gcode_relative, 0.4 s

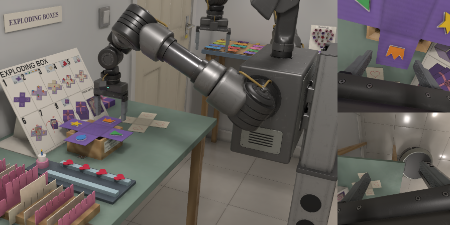R 394 -361 273, 0 0 -100, -95 -32 0, 110. L 589 110 92, 0 0 -100, 100 2 0, 92. Base. Camera -158 1318 653, 37 -86 -36, -91 -42 5

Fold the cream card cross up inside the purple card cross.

T2 G91 G1 X-22.9 Y-93.8 Z-15.8 A0.3 B0.1 C7.0 S92.1
